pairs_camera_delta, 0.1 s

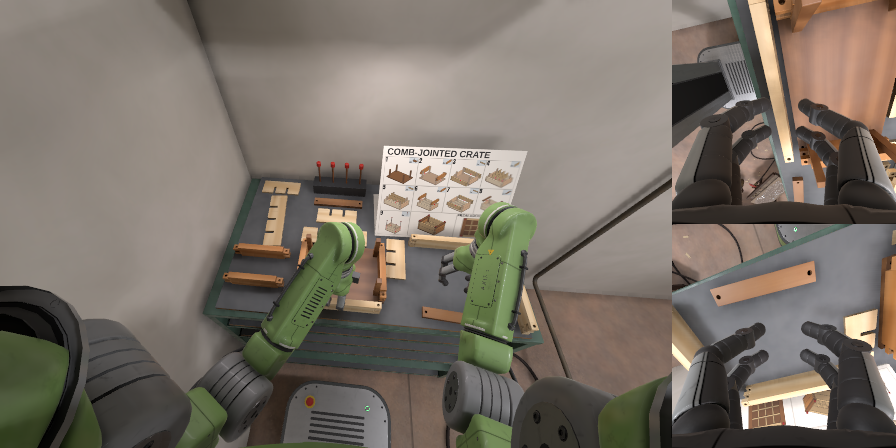R 326 149 720, 0 58 82, -93 -30 21, 39, tips 18 -28 147, 18 28 147, -18 28 147, -18 -28 147. L 5 182 717, -1 58 82, 28 -78 56, 30, tips 18 23 146, 18 -23 146, -18 -23 146, -18 23 146. Base. Head 6 54. Camera 796, 0 -58 -81

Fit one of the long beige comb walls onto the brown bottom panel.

R: position x=+0 y=+0 z=+0 grip=+1 thumb thumb_x=+0 thumb_y=+0 thumb_z=+0 index index_x=+0 index_y=+0 index_z=+0 middle middle_x=+0 middle_y=+0 middle_z=+0 ring ring_x=+0 ring_y=+0 ring_z=+0 | L: position x=+11 y=+12 z=+3 rotation rx=-0.1 ry=-4.0 rz=-6.4 grip=+1 thumb thumb_x=+0 thumb_y=+0 thumb_z=+0 index index_x=+0 index_y=+0 index_z=+0 middle middle_x=+0 middle_y=+0 middle_z=+0 ring ring_x=+0 ring_y=+0 ring_z=+0 | base forward=+0 left=+0 turn_left=+0.0
